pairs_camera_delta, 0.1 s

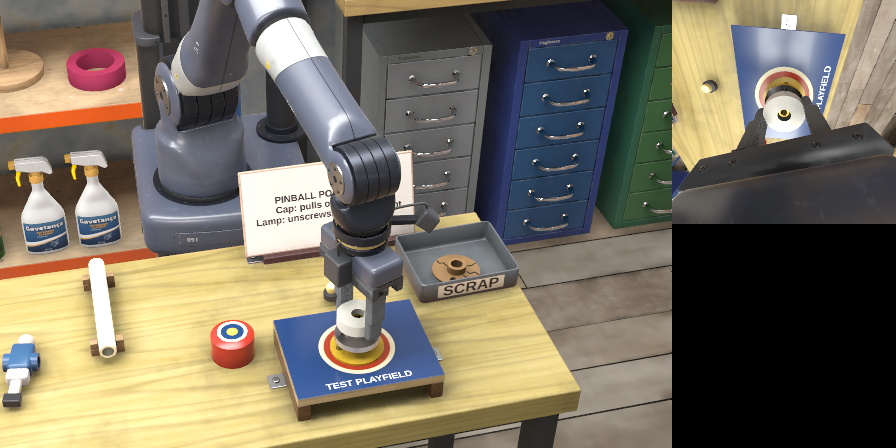R 29 116 1414, -2 79 61, 57 50 -64, 50. Camera 1036, 2 -80 -60

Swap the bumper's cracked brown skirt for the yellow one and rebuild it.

position x=+0 y=+4 z=+4 grip=-7
